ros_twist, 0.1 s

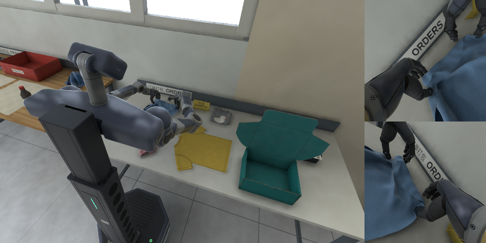R 724 -66 28, 15 10 -98, 80 57 18, 40, tips 15 19 124, 21 74 125, 4 74 125, -13 74 122, -28 77 109. L 722 119 26, 16 -6 -99, -93 34 -17, 40, tips 15 -19 124, 21 -74 125, 4 -74 125, -13 -75 121, -28 -77 109. Base. Camera -417 -473 923, 72 22 -66, 33 -94 4

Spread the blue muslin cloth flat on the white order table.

right_twist: {linear: {x: -0.002, y: -0.001, z: 0.024}, angular: {x: 0.00, y: 0.00, z: 0.00}}
right_gripper: {position: 0.040}
right_thumb: {thumb_x: 0.000, thumb_y: 0.000, thumb_z: 0.000}
right_index: {index_x: 0.000, index_y: 0.000, index_z: 0.000}
right_middle: {middle_x: 0.000, middle_y: 0.000, middle_z: 0.000}
right_ring: {ring_x: 0.000, ring_y: 0.000, ring_z: 0.000}
right_little: {little_x: 0.000, little_y: 0.000, little_z: 0.000}
left_twist: {linear: {x: 0.004, y: 0.002, z: 0.025}, angular: {x: 0.00, y: 0.00, z: 0.00}}
left_gripper: {position: 0.040}
left_thumb: {thumb_x: 0.000, thumb_y: 0.000, thumb_z: 0.000}
left_index: {index_x: 0.000, index_y: 0.000, index_z: 0.000}
left_middle: {middle_x: 0.000, middle_y: 0.000, middle_z: 0.000}
left_ring: {ring_x: 0.000, ring_y: 0.000, ring_z: 0.000}
left_little: {little_x: 0.000, little_y: 0.000, little_z: 0.000}
cmd_vel: {linear: {x: 0.000, y: 0.000}, angular: {z: 0.00}}
